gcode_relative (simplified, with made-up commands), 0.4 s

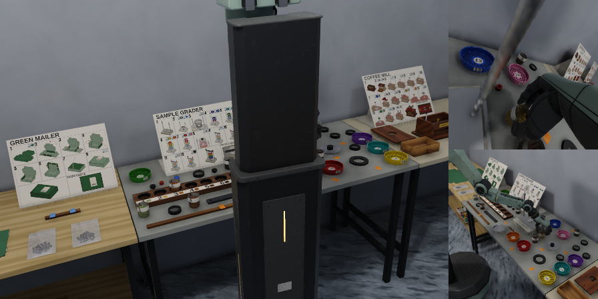R 611 -448 59, 0 0 -100, 77 -63 0, 44, tips 20 19 149, 30 80 151, 8 84 150, -14 48 79. Base. Camera -1153 386 957, 88 -20 -42, -25 -97 -6

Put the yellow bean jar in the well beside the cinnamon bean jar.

G91 G1 X-21.8 Y27.7 Z40.4 A-0.2 B-0.1 C0.5 S25.9
M100 (thumb) 0.6 18.2 -2.9
M100 (index) -0.6 -3.7 -2.6
M100 (middle) 0.0 -7.1 -2.0
M100 (ring) 0.0 0.0 -3.3
